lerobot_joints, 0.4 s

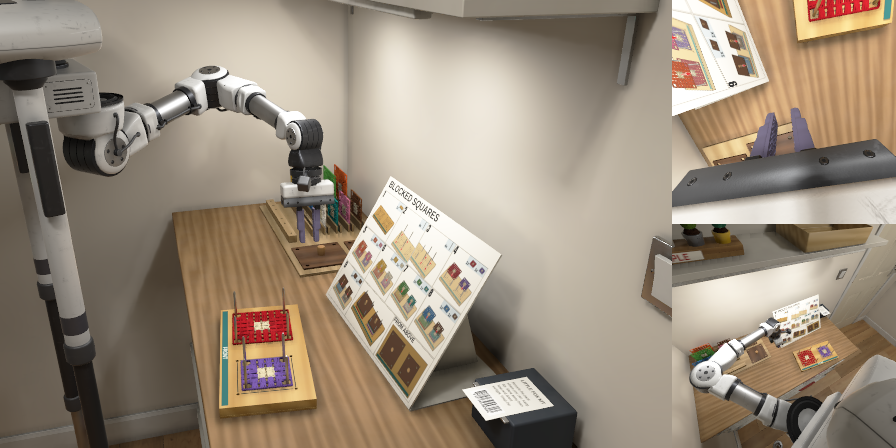R joints -30 102 94 117 77 72 25, 612 -241 128, -6 -16 -99, -94 33 0, 20. Torso joints 648. Base. Camera -34 -1385 702, 49 78 -38, 85 -53 0
{"j1.pos": -30.1, "j2.pos": 102.3, "j3.pos": 94.5, "j4.pos": 116.8, "j5.pos": 76.7, "j6.pos": 71.8, "j7.pos": 24.9, "grip.pos": 18, "t1.pos": 647.6, "forward.pos": 0.0, "left.pos": 0.0, "turn_left.pos": 0.0}

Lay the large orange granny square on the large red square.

{"j1.pos": -35.5, "j2.pos": 105.7, "j3.pos": 97.4, "j4.pos": 109.0, "j5.pos": 77.9, "j6.pos": 78.5, "j7.pos": 36.2, "grip.pos": 18, "t1.pos": 647.6, "forward.pos": -0.3, "left.pos": 0.0, "turn_left.pos": 0.0}
